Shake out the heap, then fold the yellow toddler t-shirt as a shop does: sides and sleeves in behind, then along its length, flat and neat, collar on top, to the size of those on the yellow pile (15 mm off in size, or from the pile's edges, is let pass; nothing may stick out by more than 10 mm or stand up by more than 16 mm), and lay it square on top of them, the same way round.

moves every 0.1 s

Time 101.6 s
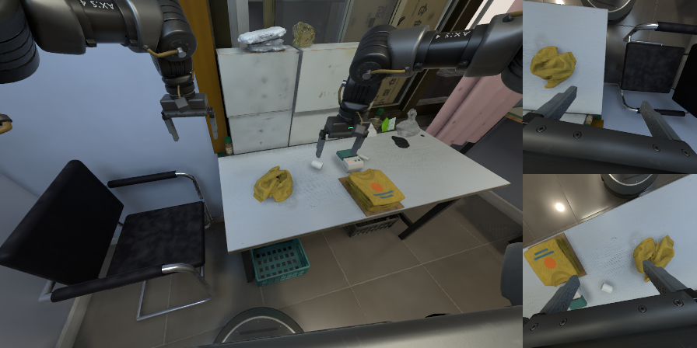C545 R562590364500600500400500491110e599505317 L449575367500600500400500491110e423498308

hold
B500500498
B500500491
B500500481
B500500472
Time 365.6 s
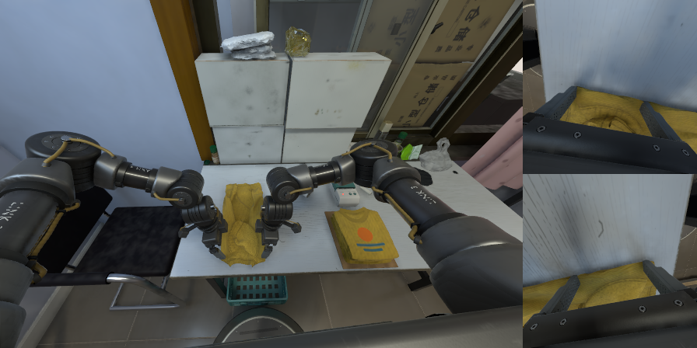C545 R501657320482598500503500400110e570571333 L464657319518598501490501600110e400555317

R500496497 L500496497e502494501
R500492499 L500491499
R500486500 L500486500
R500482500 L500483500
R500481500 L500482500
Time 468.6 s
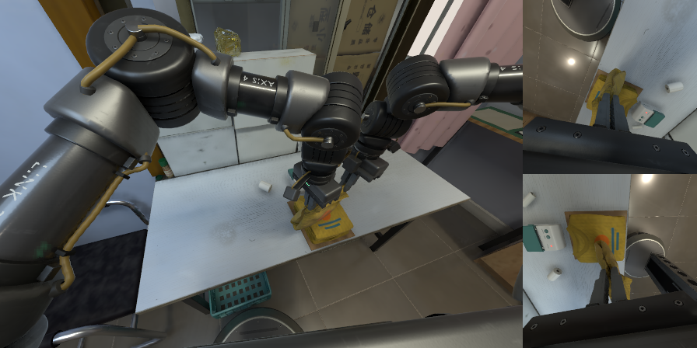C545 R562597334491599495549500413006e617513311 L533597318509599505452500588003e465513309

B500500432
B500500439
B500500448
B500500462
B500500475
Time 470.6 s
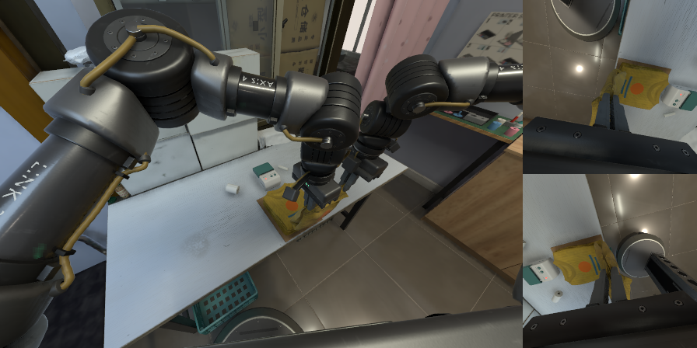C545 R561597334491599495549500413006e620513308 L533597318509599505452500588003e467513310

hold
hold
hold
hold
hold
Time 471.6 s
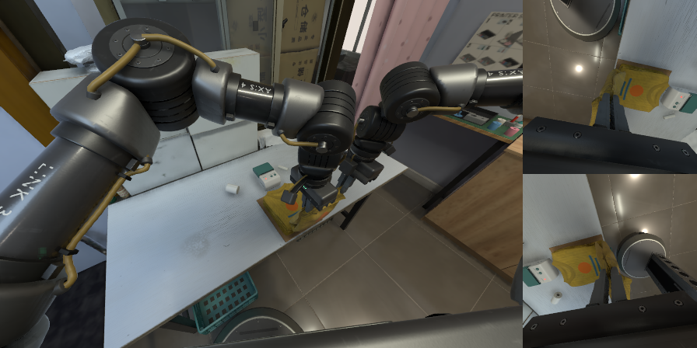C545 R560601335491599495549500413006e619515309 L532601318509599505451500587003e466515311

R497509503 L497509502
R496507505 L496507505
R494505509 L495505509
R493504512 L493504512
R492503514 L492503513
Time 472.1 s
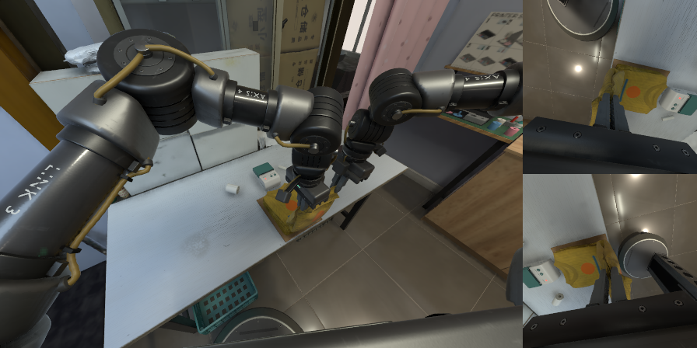C545 R558604339491599495549500413006e616517313 L529604322509599505451500587003e465518313

R491503515 L491503514
R491503515 L491503515
R491504515500500499500 L490504516500499499500
R491504516499500499500 L490504516499500499500
R490505517498499499500 L490505517498500499500
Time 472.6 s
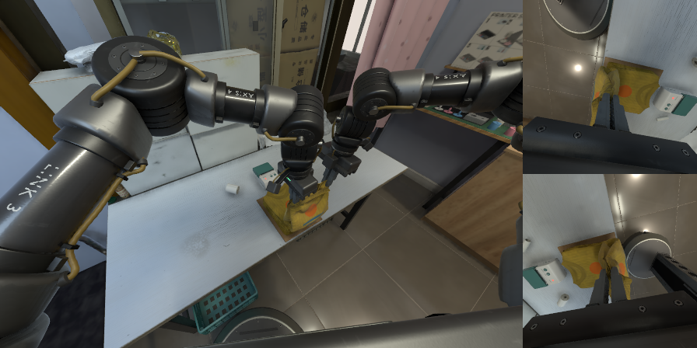C545 R553606347491599494549499413006e609518318 L525606330510599504451501587003e460520315

R490505517498499499500 L490505517498500499500
R490505517498500498500 L490506517498500498500
R490505516e477500511 L490506517498501498500
R490507516498500499500 L490507516498501499500
R491509516498500499500 L491508515498501499500
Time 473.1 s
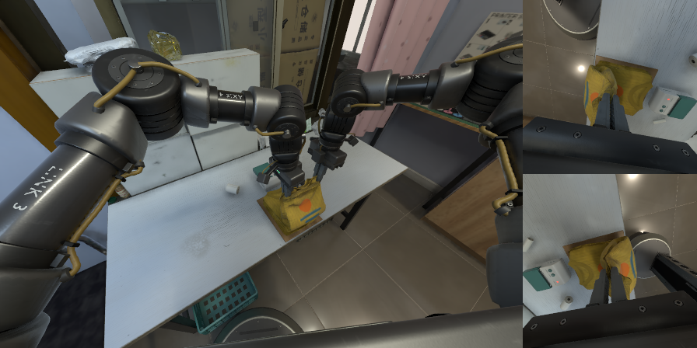C545 R548609355494599490550494414006e598519324 L520609339512599500451506587003e456523317

R492511515498500499500 L492510515498500499500
R492511514498500498500 L491511515498500499500
R491511514 L491512514498500499500
R491512514498500499500 L492512514498500498500
R492514513498500499500 L492513513498500498500e499507502
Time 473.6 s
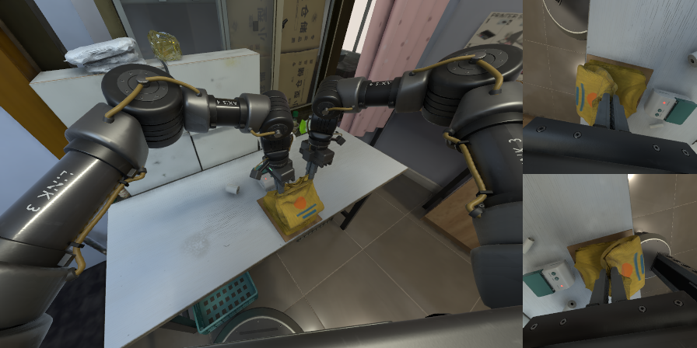C545 R544615362496599486550490414006e588524329 L516615346515599496452510587003e454528319

R494516512498499498500 L493515512497501499500e499510502
R494517511498499498500 L494517511498501499500e501512502
R494517511498500499500 L494518511498500498500
R494515510498500499500 L494515509498500498500
R495511507 L495512507
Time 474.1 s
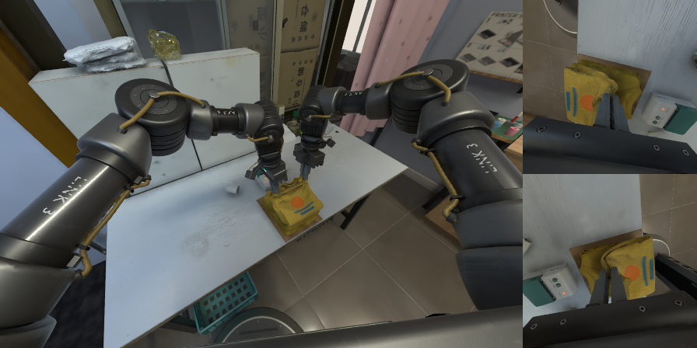C545 R541623368498598482550485415006e577530332 L513623351517598492452515587003e453534320

R497506504 L498506504
R499502501
R500500500500500500500
hold
L499500500499500500500
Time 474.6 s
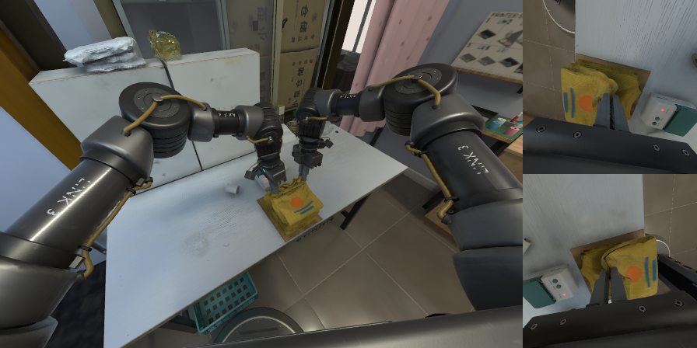C545 R541624368499598482550485415006e574531333 L512624352517598492453515587003e454535320

hold
hold
hold
R500502501499500499500 L499502500
R499506502 L498506502499500499500
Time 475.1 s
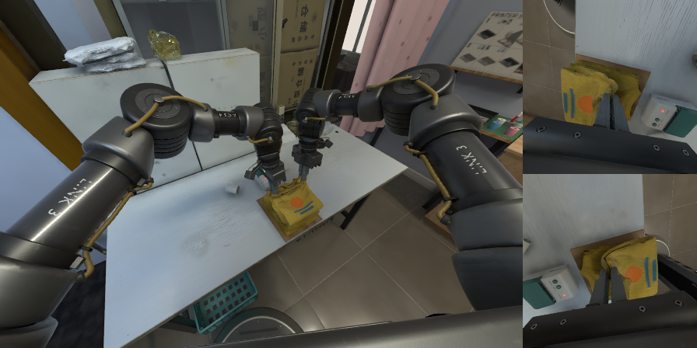C545 R540624369499598481550484415006e573532333 L512625352517598491452516587003e454535320

R497510503499500499500 L497510504
R496512504499500499500 L497512505498501499500
R497513505498500499500 L497512504498501499500
R497512504498500499500 L497513504
R498512503 L498512503499500499500
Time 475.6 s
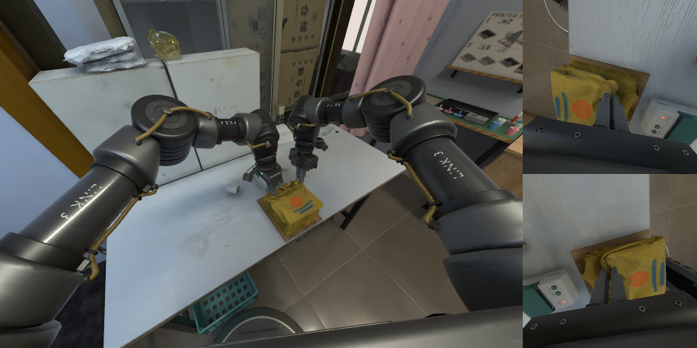C545 R539630371501598478550481416006e567537334 L511631355518598489453519586003e455540321

R498512502499500499500 L498512502498500499500
R499511502498500499500 L499511502
R499511502 L499511502499500499500
R499510502499499499500 L499509501499500499500
R499508501499499499500 L499507501
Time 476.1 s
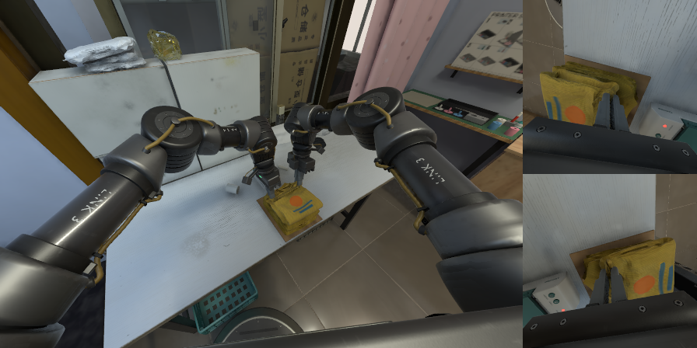C545 R539636372502597476550478416006e561542335 L510636355520597486453522586003e456545321

L500504500499501499500
hold
hold
hold
hold
hold
hold
hold
hold
R500501500
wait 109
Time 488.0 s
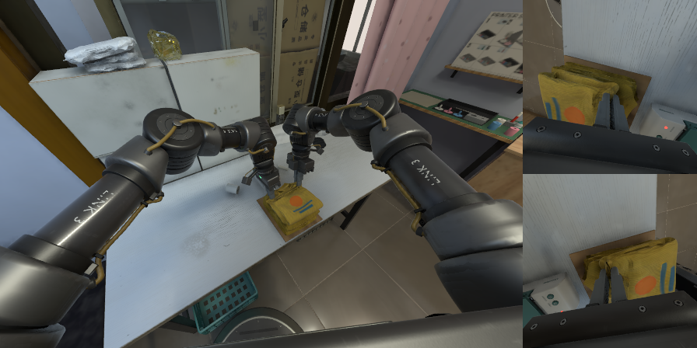C545 R538636372502597476551478417006e559543335 L510636356520597485454523586003e456546321

L500500501500500501510
R500501501501501500505 L499500501501500501508
R500501502501501501500 L499501502
R499500502501500501507 L499501502501499501509
R498500502502500501500 L499500502502499501500
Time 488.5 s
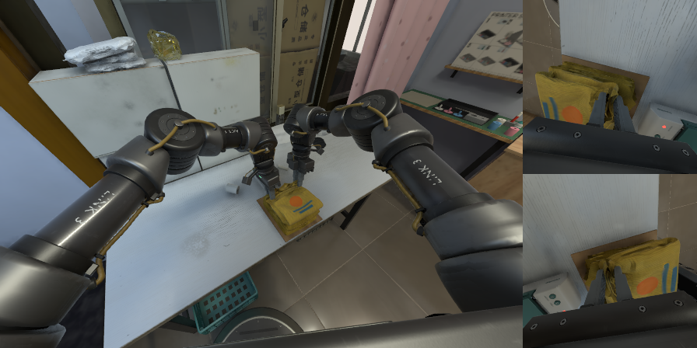C545 R538637372501597477550479416017e560543335 L510637356519597487453521586017e457546321

R498500503502500501506 L498499503502500501508
R498500503502500501500 L498499503502500501500
R498500503502500501506 L498500503502500501505
R498500503502501501500 L498500503502500501500
R498500504502501501506 L498500504502500501506
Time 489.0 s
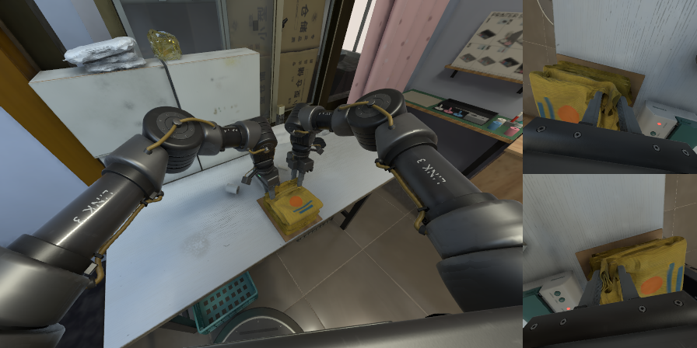C545 R537637374500598480550483415034e562543335 L509637358517598490453517587034e456545321

R498500504502500502500 L498500504502500501500
R498500503503500502500 L498500504503499501500
R498498504503500502500 L497498504503499502500
R497496505503500501500 L497496504503500502500
R497493505503501501500 L497494504503500502500
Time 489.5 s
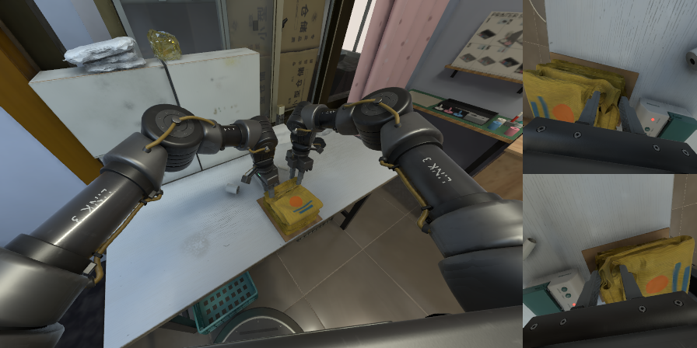C545 R536636376497599485550488414035e564542335 L507636360515599495452512587034e456544321

R497492504503501502500 L497493504503500502500
R499490501503500503500 L499490501503499501500
R501488498502500504500 L502487498504500500500
R503485495501500504500 L503484496504500499500
R503483494501500504500 L503484495504500499500
